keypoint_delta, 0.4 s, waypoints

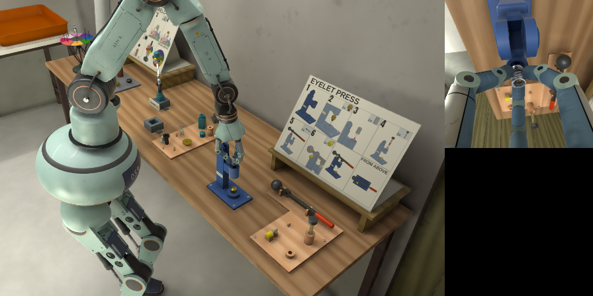R 49 797 1038, 15 99 -4, 99 -14 9, 15, tips 0 -16 146, 12 7 146, -14 7 146. Camera 1689, 1 59 81, 100 -1 0

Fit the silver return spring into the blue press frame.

R501509499515498502487502500t500505498i495497497m504498499
